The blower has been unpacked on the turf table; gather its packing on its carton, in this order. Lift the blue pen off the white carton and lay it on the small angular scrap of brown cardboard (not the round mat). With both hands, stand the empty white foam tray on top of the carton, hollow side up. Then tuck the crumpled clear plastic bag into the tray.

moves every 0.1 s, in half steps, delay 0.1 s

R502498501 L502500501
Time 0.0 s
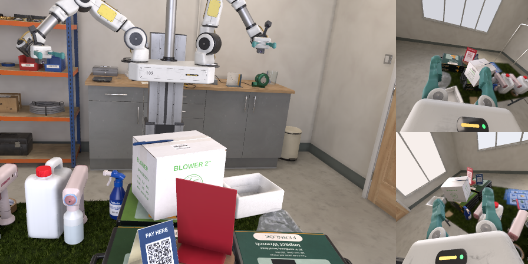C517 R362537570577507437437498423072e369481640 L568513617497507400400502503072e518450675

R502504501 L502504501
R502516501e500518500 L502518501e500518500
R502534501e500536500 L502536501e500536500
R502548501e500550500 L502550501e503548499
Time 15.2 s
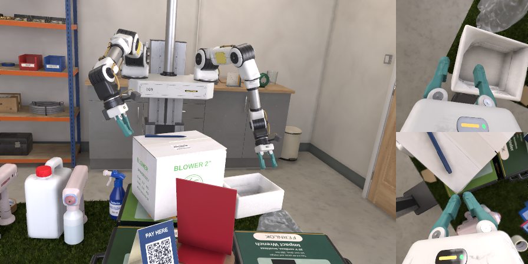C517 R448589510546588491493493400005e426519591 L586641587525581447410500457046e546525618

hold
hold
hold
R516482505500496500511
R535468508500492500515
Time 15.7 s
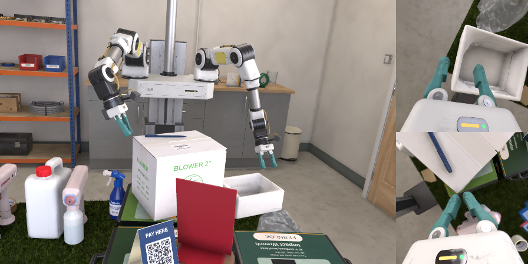C517 R447589511546588491493493400005e426519591 L586641587525581447410500457046e546525618

R564472512499482502500
R579490514501474503517
R574510514501476503500
R555522511501484503500
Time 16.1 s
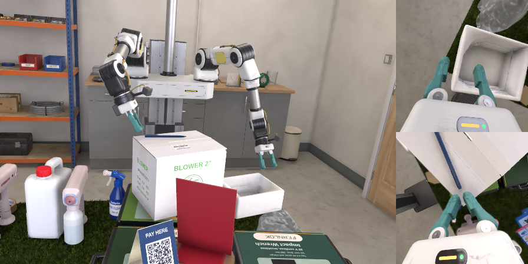C517 R458585512546589496504493400005e431520591 L586641587525581447410500457046e546525618

R529524507500492500500
R508520505
R500510504
hold
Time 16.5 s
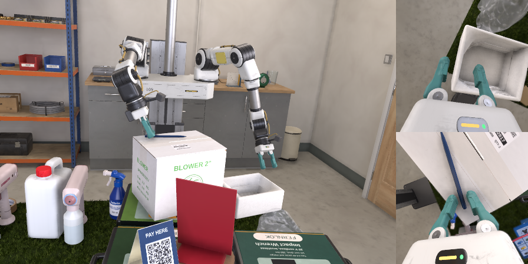C517 R465589513546589500512494401022e434526590 L586641587525581447410500457046e546525618

hold
hold
hold
hold
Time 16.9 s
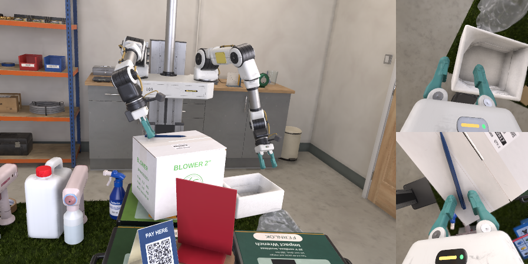C517 R465589513546589499512493401022e434526590 L586641587525581447410500457046e546525618

hold
R498504506500500500485
hold
hold
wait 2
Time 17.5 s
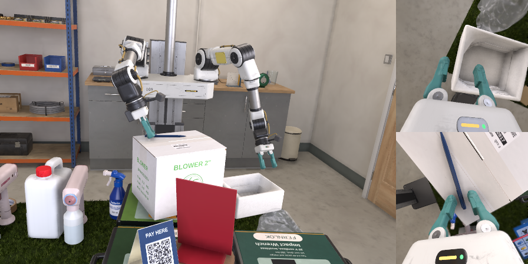C517 R465590513546589500512494401016e434525590 L586641587525581447410500457046e546525618

hold
hold
hold
R484500499500504500500
R469500497500508500500
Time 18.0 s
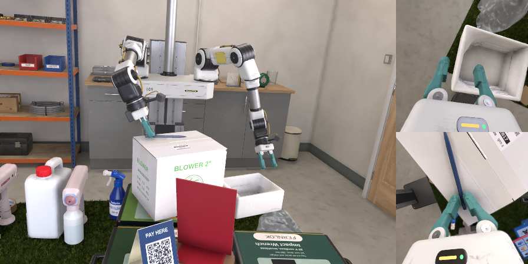C517 R465590513546589500512494401005e434525590 L586641587525581447410500457046e546525618

R455500493500510500500
R449500494500510500500
R447502495500510500500
R447506495502512501500
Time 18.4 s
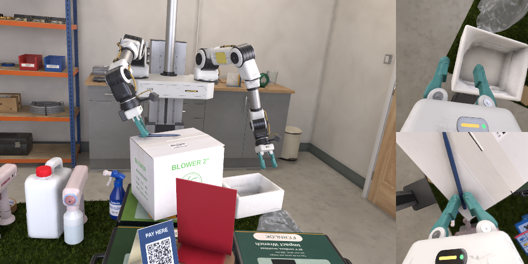C517 R459589512546589497506493400005e432524590 L586641587525581447410500457046e546525618

R448508496502512501500
R454510497502510501500
R468512499
hold
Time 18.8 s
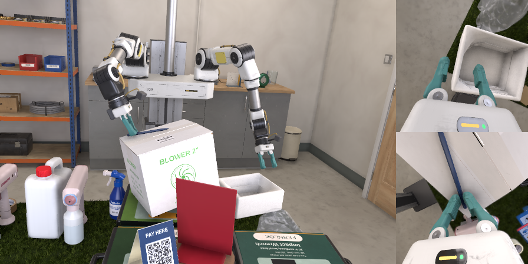C517 R450589510546589494499494400005e428523590 L586641588525581447410500457046e546525618

hold
hold
R514514509501498503500
R527516513501494503500
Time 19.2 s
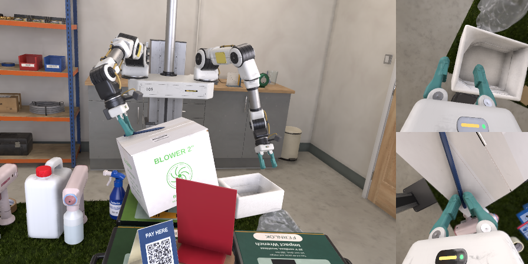C517 R449589510546589494498494400005e427523590 L586641587525581447410500457046e546525618

R535518512502492501500
R531518510502492501500
R528518508502494501500
R525518509502494501500
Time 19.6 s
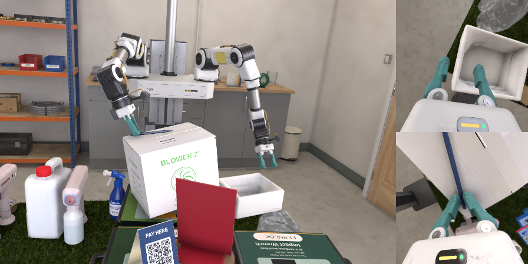C517 R455589511545589495503493400005e430523590 L586641588525581447410500457046e546525618

R521518508
R518518509502496501500
R516516508
R512516507500496500500
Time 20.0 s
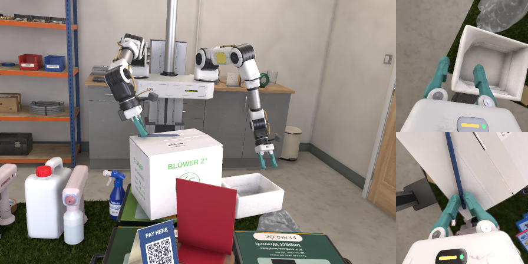C517 R460590513545589497506494400005e433524590 L586641588525581447410500457046e546525618

R506514506
hold
hold
hold
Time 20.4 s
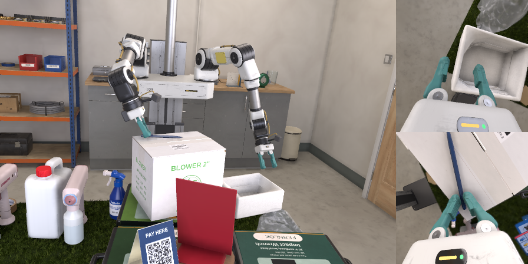C517 R462590513545589497507493401005e434523590 L586641587525581447410500457046e546525618

R498500506
R498488506
R499474509
R497464512
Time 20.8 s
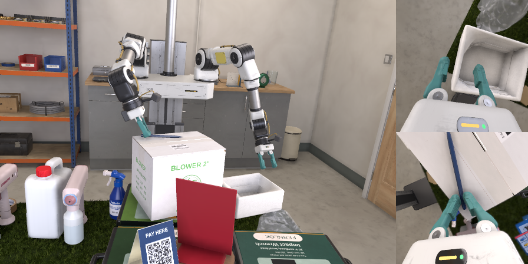C517 R462590513545589498508494400005e434522591 L586641587525581447410500457046e546525618

R497470512500500500500
hold
hold
hold
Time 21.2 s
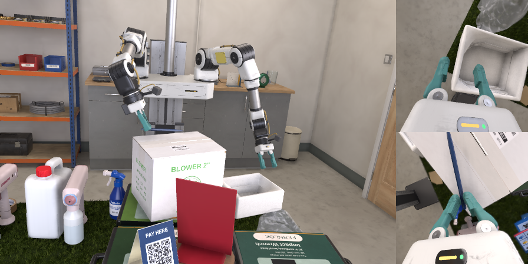C517 R462585515545589498508494400005e434517592 L586641588525581447410500457046e546525618

hold
hold
hold
R496498502
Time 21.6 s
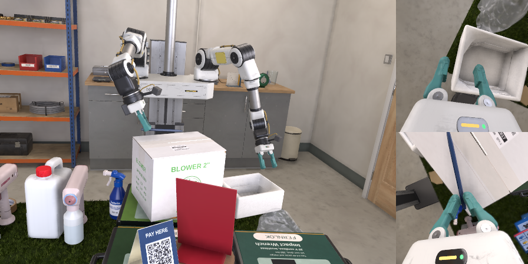C517 R462585514545589498508494400005e434518592 L586641587525581447410500457046e546525618

hold
hold
hold
R510488532500502500500
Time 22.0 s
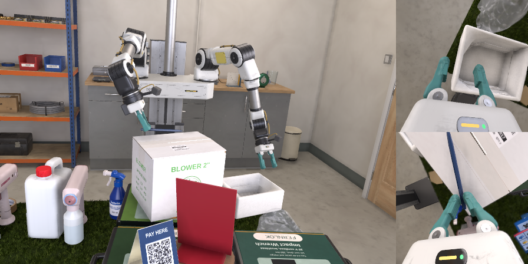C517 R462585514545589498508494400005e434518592 L586641587525581447410500457046e546525618

R521478563500504500500
R531478593502508501500
R534488604502512501500
R536502608503514502500
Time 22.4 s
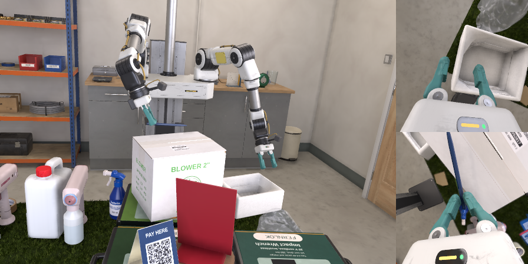C517 R465582524545589497505494400005e437504598 L586641587525581447410500457046e546525618

R534514607503516502500
R535526605503518502500
R533536601503520502500
R533552594504520500500e506480525
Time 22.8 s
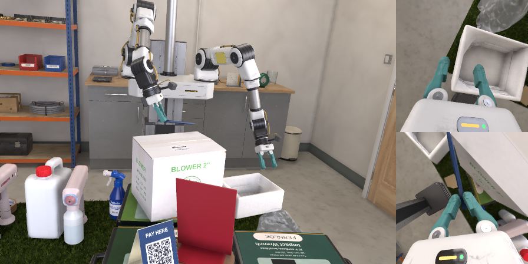C517 R473585546543590492492495400005e440490610 L586641587525581447410500457046e546525618

R528564586504522500500e505496508
R522578573503522502500e505512489
R518588561503520502500
R514596549502520501500
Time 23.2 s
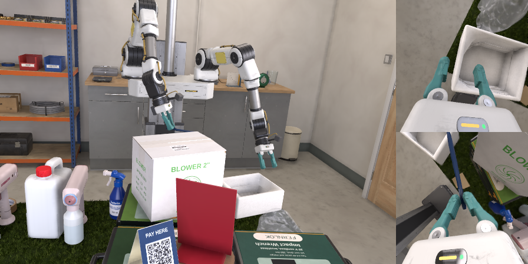C517 R479599562541590488477497403005e441488613 L586641587525581447410500457046e546525618

R509602539502520501500
R502602530502516501500
R499594521503514499500
R499588509501514498500
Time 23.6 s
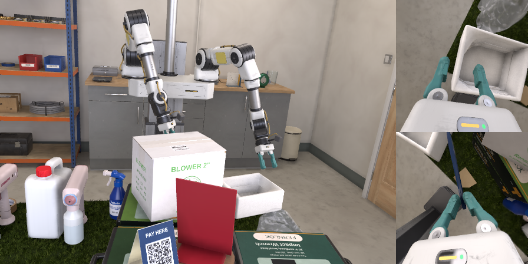C517 R481617569538591485467498406005e434500600 L586641587525581447410500457046e546525618

R501592498498516496500
R501602498499516497500
R500608500499516497500
R498610499498516499500
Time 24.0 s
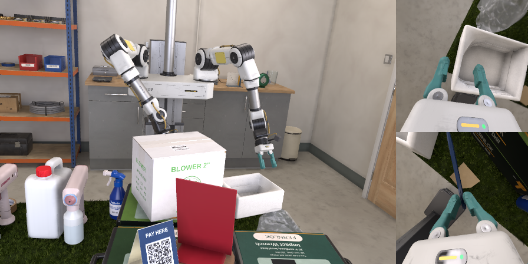C517 R482638570537591482457500410005e416526590 L585641587525581447410500457046e546525618

R497612498498516499500e491624506
R496600500500514500500e499608513
R494582501500512500500e502586515
R494554501498508499500e504554512
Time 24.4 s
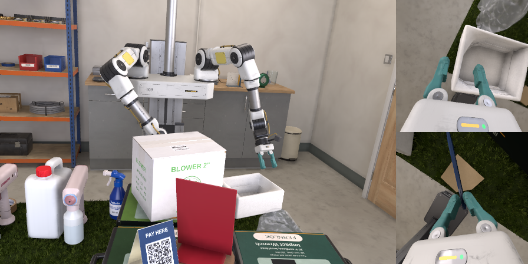C517 R482659569535591479448501415005e415549590 L586641587525581447410500457046e546525618

Re503528507
hold
R498500499
hold
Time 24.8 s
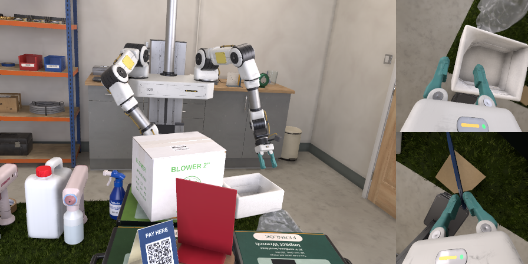C517 R481664570535591478446500416005e415556592 L586641587525581447410500457046e546525618

hold
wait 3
R498498499
hold
R500498500
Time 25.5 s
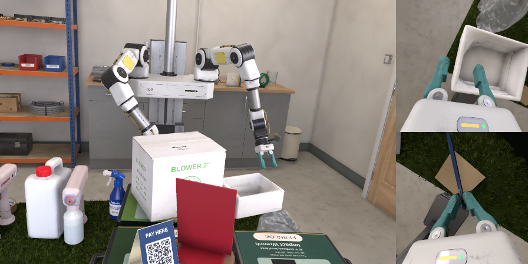C517 R481665569535591478446500416005e415556592 L586641587525581447410500457046e546525618

hold
hold
R501514503
R502528504
R503538507
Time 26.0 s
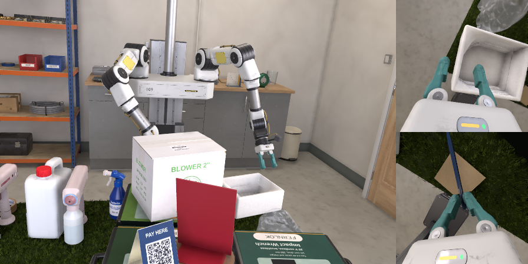C517 R482666569535591478446500416005e416557592 L586641587525581447410500457046e546525618

R501538506
R501538506
R501532506499502502514
R501520506
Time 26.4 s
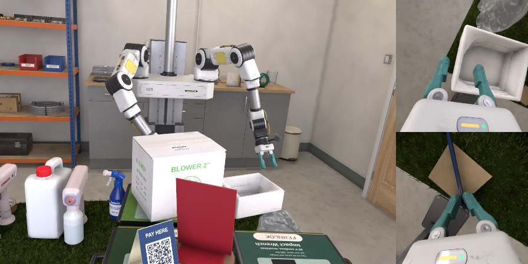C517 R482673570535591478446500416005e419563594 L586641587525581447410500457046e546525618

R501506503
hold
hold
hold
R495468504 L497500501
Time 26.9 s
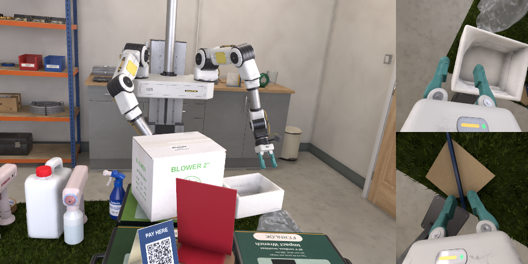C517 R483676570534591477445500416020e420565595 L586641587525581447410500457046e546525618

R497438505499500497504e466460486 L497504501
R513412506498506496500e465452485 L497506501
R536408504495512497513e479460489 L497508501
R567416502492520495500e506484494 L498508499
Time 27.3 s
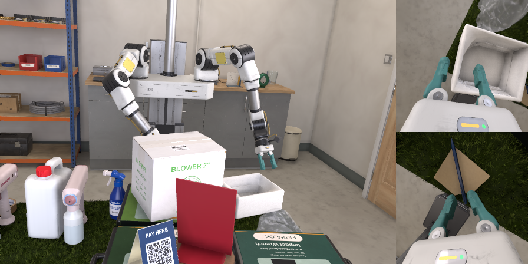C517 R483666571535591476444500417020e415560593 L585642587525581447410500457046e546526618

R590432500488524493520e529508499 L498510499
R605446503488528490500 L497510498
R607450499488530490504e578508500 L496510500
R609460500486532489500e603492501 L497508498
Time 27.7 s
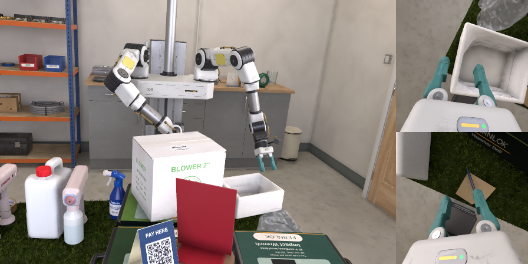C517 R499652570534587465432497427040e419559592 L585644587525581447410500457046e546528617

R612468500482534487500e624484510 L498506499
R609480500484534485500e632488524 L497506501
R604488500484532485500e629492539 L497504501
R583494500485526486500e607500544 L497504501
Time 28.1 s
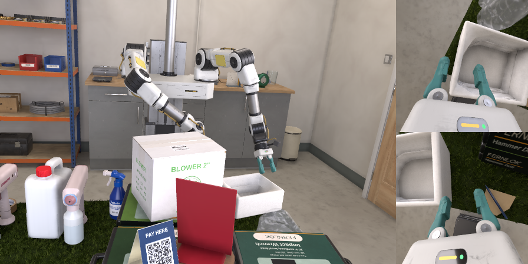C517 R521647570531581450417497444044e442557594 L585646586525581447410500457046e546530617

R560496502489520488503e579504540 L497502501
R531496503e543502525
R511496502497504498500
hold
